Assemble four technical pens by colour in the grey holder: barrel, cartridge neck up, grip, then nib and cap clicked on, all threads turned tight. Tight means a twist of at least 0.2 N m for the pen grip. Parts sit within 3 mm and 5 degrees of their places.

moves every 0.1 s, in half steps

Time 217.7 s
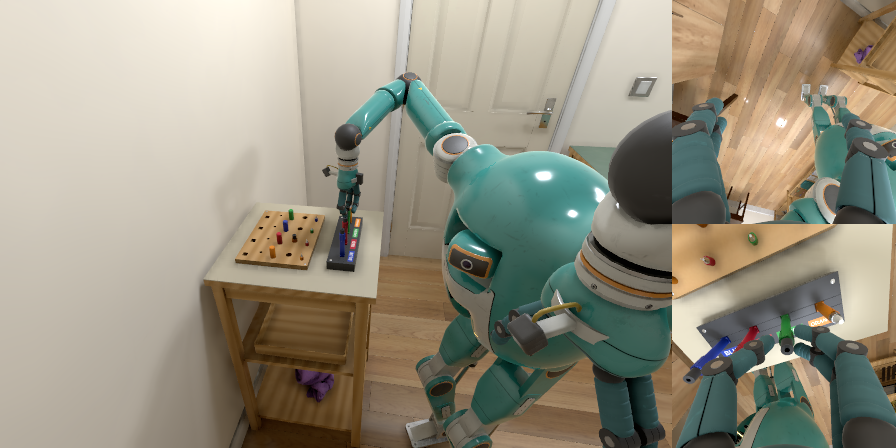C533 R508639480500600500535500594021t500481646i512519647m488518647e555563535 L549579298500600500475500597126t500575645i512426647m488426647e619542283

R502502500500382500500
R504504502500382500500
R504500502500382500500
R504500504500382500500
R502500504500380500500
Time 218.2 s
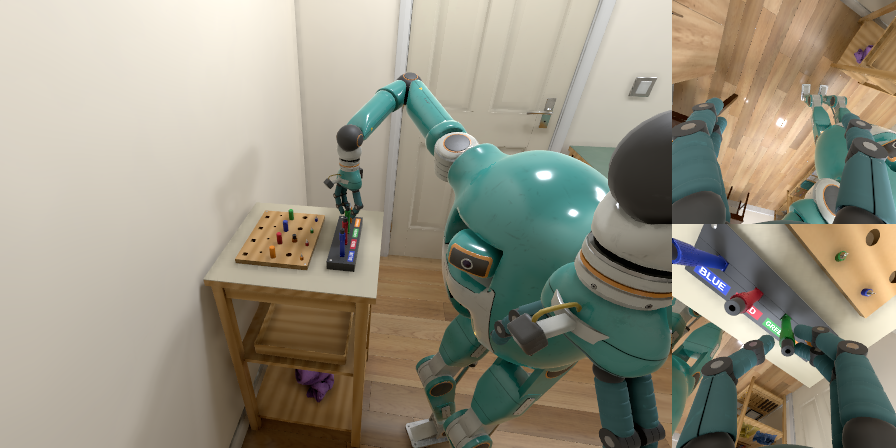C533 R508640481500600500433499574021t500481646i512519647m488518647e556562535 L549579298500600500475500597126t500575645i512426647m488426647e619542283

R502500504500380500500
R502500504500382500500
R500500504500382500500e506506502
R498500504500382500500
R498500502500388500500
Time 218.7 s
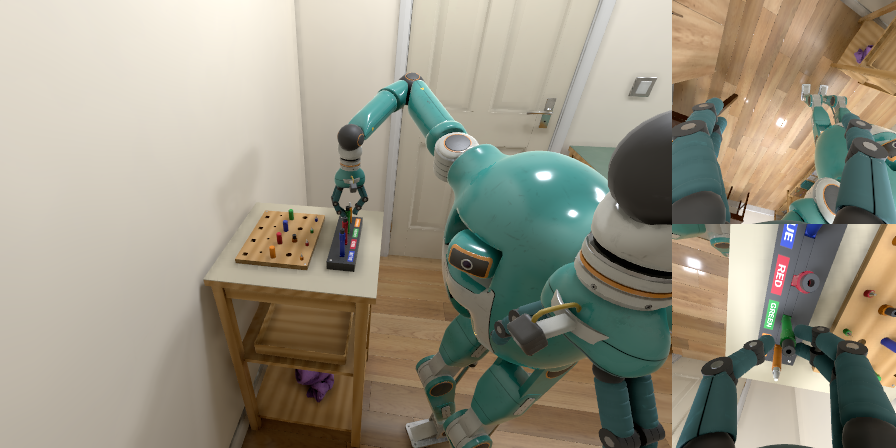C533 R508640482499600500403499474021t500481646i512519647m488518647e557563536 L549579298500600500475500597126t500575645i512426647m488426647e619543283

R498498502500430500500
hold
R500500500500496500500
hold
hold
R500500500500502500500t500505500i500496500m500495500
